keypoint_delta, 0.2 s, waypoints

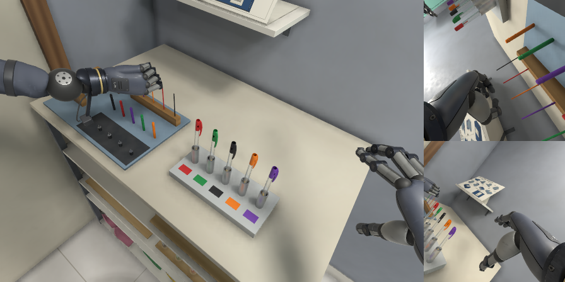R 258 312 208, -5 68 73, -5 -73 68, 96, tips 15 -12 123, 21 106 124, 4 106 125, -13 107 122, -28 104 102. L -137 400 618, 35 18 92, -93 0 36, 6, tips 18 -32 107, 18 -62 108, 6 -43 74, -9 -40 66, -22 -39 59. Base. Camera 553, 6 72 69, 100 -8 0

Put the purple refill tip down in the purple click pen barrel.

R500500500t500500500i500500500r500500500 L482510533492503502484503507t500500500i500500500m500499500r500500500l500500499 B500500500
